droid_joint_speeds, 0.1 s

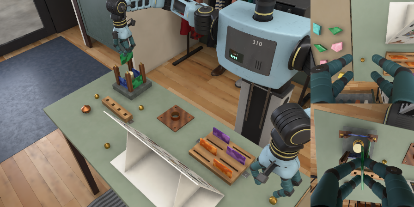R joints 87 107 -73 110 -83 102 83, 315 -513 235, 0 2 -100, -19 98 2, 0, tips 19 -7 130, 19 8 131, -19 7 130, -19 -8 130. L joints 99 64 -85 97 -84 103 -55, 476 322 252, 0 0 -100, 0 -100 0, 34, tips 19 25 131, 19 -25 131, -19 -25 131, -19 25 131. Torso joints 728. Base. Camera 902 434 895, -45 -59 -67, -74 67 -10

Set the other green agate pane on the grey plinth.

[-0.14, -0.01, -0.09, -0.45, -0.07, -0.20, -0.14, 1.00, 0.000, 0.000, 0.000, 0.000, 0.000, 0.000, 0.000, 0.000, 0.000, 0.000, 0.000, 0.000, 0.00, 0.00, 0.00, 0.00, 0.00, 0.00, 0.00, 0.70, 0.000, 0.000, 0.000, 0.000, 0.000, 0.000, 0.000, 0.000, 0.000, 0.000, 0.000, 0.000, 0.000, 0.000, 0.000, 0.00]
